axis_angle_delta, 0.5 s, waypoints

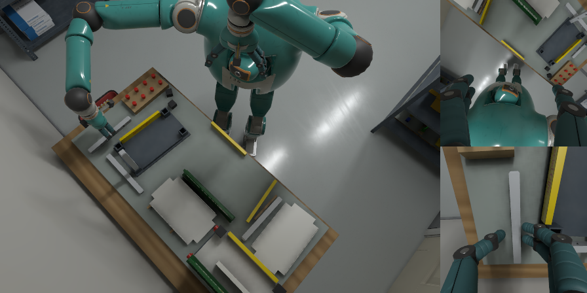R 413 -493 65, -1 -1 -100, 56 83 -1, 27, tips 0 -22 145, 12 22 147, -12 22 147. L 302 -40 419, 0 0 -100, 0 -100 0, 126, tips 0 75 145, 12 -74 147, -12 -74 147. Base. Camera 774 -14 1092, -34 -4 -94, -16 99 1

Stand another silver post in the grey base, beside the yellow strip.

right position: 0.1 0.5 -3.5; rotation: -0.84 -0.47 -0.26 1.0; gripper: 2.7; thumb: 0.0 0.0 0.0; index: 0.0 -0.1 0.0; middle: 0.0 0.0 0.0
left position: 0.0 0.0 0.0
base: 0.0 0.0 0.0
